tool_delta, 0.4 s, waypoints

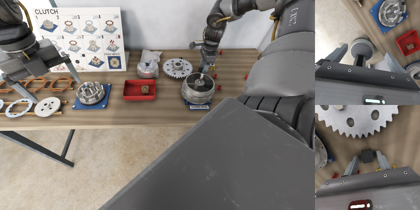R 250 499 615, 0 100 0, -2 0 100, 52. L -293 292 279, 0 100 0, 76 0 65, 110. Base. Camera 1369, 0 80 60, 100 0 0

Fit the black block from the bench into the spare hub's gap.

R500500500500500500448 L500499500 B500500500
